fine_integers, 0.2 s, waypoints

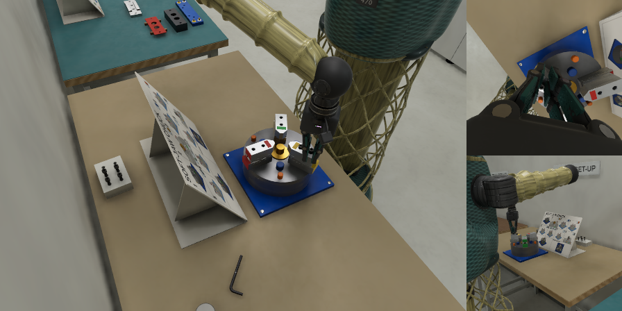R 606 77 170, 0 1 -100, 32 -95 -1, 11. Base. Camera 1197 246 832, -53 -37 -76, -58 81 1
60554,7654,16954,-30932,-5002,-35,1067,0,0,0

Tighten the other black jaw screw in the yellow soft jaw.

60628,7302,16938,-31310,-1933,-99,2483,2,1,-3
